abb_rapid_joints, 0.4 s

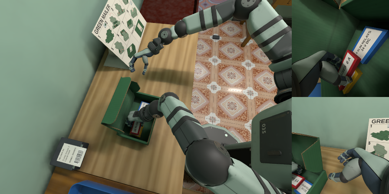R joints 119 42 31 81 -10 -21 -7, 639 -190 953, 1 77 -64, 100 -1 0, 46, tips 13 8 104, 18 67 105, 5 66 105, -11 66 102. L joints 111 -13 44 72 61 5 -11, 591 32 832, 1 33 -95, -100 0 -1, 38, tips 12 -7 105, 17 -57 105, 4 -58 104, -11 -54 101. Torso joints 657. Base. Camera 450 149 1510, 18 -36 -92, -95 -29 -7
T_ROB_R: MoveAbsJ [119.5,41.8,31.4,80.6,-9.9,-20.6,-6.6], vmax, fine, tool0;
T_ROB_R: g_MoveTo 45.6;
T_ROB_R: Set_thumb [12.6,8.4,104.4];
T_ROB_R: Set_index [17.8,67.3,105.0];
T_ROB_R: Set_middle [4.7,66.0,104.9];
T_ROB_R: Set_ring [-10.8,65.9,102.2];
T_ROB_L: MoveAbsJ [111.0,-12.8,44.3,71.6,60.8,4.8,-10.7], vmax, fine, tool0;
T_ROB_L: g_MoveTo 37.8;
T_ROB_L: Set_thumb [12.4,-7.3,104.6];
T_ROB_L: Set_index [17.4,-57.4,105.1];
T_ROB_L: Set_middle [3.6,-58.1,104.4];
T_ROB_L: Set_ring [-10.9,-54.1,100.9];
Set_torso [657.1];
Set_base [0.0,0.0,0.0];

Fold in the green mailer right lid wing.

T_ROB_R: MoveAbsJ [119.3,41.5,31.5,80.3,-9.9,-20.9,-6.4], vmax, fine, tool0;
T_ROB_R: g_MoveTo 45.4;
T_ROB_R: Set_thumb [12.7,10.1,104.3];
T_ROB_R: Set_index [17.8,68.2,104.9];
T_ROB_R: Set_middle [3.9,68.1,105.1];
T_ROB_R: Set_ring [-10.8,68.4,102.2];
T_ROB_L: MoveAbsJ [110.4,-12.6,44.0,71.3,59.9,4.6,-11.2], vmax, fine, tool0;
T_ROB_L: g_MoveTo 23.2;
T_ROB_L: Set_thumb [12.4,-10.3,104.5];
T_ROB_L: Set_index [17.4,-55.3,105.1];
T_ROB_L: Set_middle [3.6,-56.3,104.3];
T_ROB_L: Set_ring [-10.1,-54.7,102.0];
Set_base [0.1,0.0,0.0];
